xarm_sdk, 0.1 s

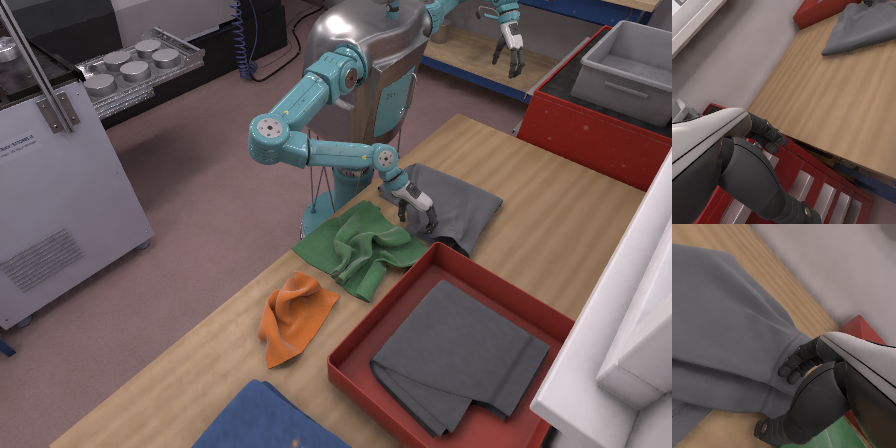R 445 -335 24, 5 1 -100, 99 11 5, 57, tips 15 11 124, 21 83 125, 4 83 125. L 372 332 183, 0 0 -100, -86 52 0, 83, tips 15 3 125, 21 -96 126, 4 -96 125. Base. Camera 748 -1087 867, -41 54 -74, 79 61 0
right.set_servo_cartesian([445.4, -334.9, 24.0, 177.1, -0.2, 96.4])
right.set_gripper_position(507)
right.move_thumb(14.9, 10.7, 124.3)
right.move_index(21.3, 82.5, 125.3)
right.move_middle(3.9, 83.4, 125.0)
left.set_servo_cartesian([372.3, 332.4, 182.6, 179.9, 0.0, -121.2])
left.set_gripper_position(739)
left.move_thumb(15.1, 2.8, 124.7)
left.move_index(21.1, -95.6, 125.5)
left.move_middle(3.9, -95.5, 125.4)
base.move(0.0, 0.0, 0.0)

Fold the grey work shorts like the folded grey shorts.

right.set_servo_cartesian([445.4, -334.9, 18.0, 177.1, -0.2, 96.4])
right.set_gripper_position(505)
right.move_thumb(14.7, 10.5, 124.3)
right.move_index(21.3, 82.2, 125.3)
right.move_middle(3.9, 83.6, 125.0)
left.set_gripper_position(734)
left.move_middle(4.0, -95.7, 125.4)
base.move(-0.1, 0.1, 0.0)
